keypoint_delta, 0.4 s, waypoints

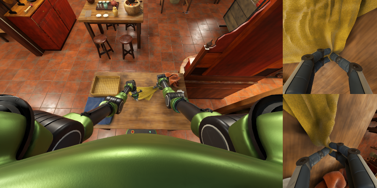R 201 969 537, -4 88 47, -34 -46 82, 0, tips 0 -9 142, 12 6 145, -12 3 146. L -64 993 387, 0 100 2, 50 2 -87, 0, tips 0 9 144, 12 -5 147, -12 -4 146. Base. Head 0 66. Camera 1813, 0 91 41, 100 0 0

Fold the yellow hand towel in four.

R500477499498498502499498502t500527483i500478488m500475485 L497469496494501527495496527t500469479i500525485m500525485 B500500500 E501500
